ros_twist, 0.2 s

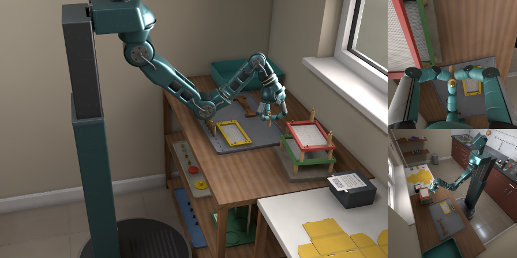R 568 -75 181, -1 0 -100, -76 65 0, 9, tips 0 -12 135, 11 6 136, -11 6 135. Base. Camera -92 -1473 1056, 21 83 -52, 97 -24 0

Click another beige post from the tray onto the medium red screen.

twist: {linear: {x: 0.102, y: -0.211, z: 0.046}, angular: {x: 0.03, y: 0.03, z: -0.33}}
gripper: {position: 0.000}
thumb: {thumb_x: 0.000, thumb_y: 0.000, thumb_z: 0.000}
index: {index_x: 0.000, index_y: 0.000, index_z: 0.000}
middle: {middle_x: 0.000, middle_y: 0.000, middle_z: 0.000}
cmd_vel: {linear: {x: 0.000, y: 0.000}, angular: {z: 0.00}}
